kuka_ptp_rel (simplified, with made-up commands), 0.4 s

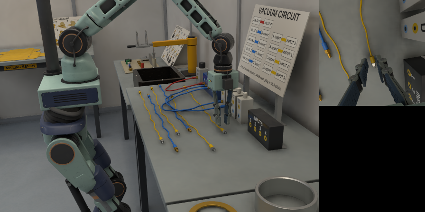R joints 11 48 -16 92 17 43 50, 530 -209 51, 0 0 -100, 100 8 0, 22. Torso joints 392. Base. Camera 92 -1393 564, 16 93 -34, 98 -19 -5

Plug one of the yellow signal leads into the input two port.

PTP_REL {A1 0.58, A2 2.67, A3 0.78, A4 -0.28, A5 0.71, A6 -2.41, A7 -0.54}
